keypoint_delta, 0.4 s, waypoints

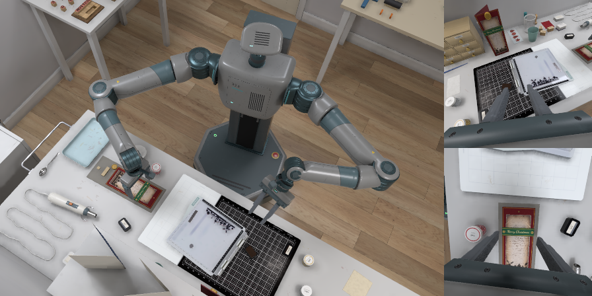R -292 1624 661, -1 100 -3, -57 -3 -82, 103. L 206 1492 492, -44 79 -43, -70 0 71, 51. Base. Camera 1676, 4 88 47, 100 -4 0

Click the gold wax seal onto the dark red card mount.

R487498532507511420445481523 L500500500 B500500500
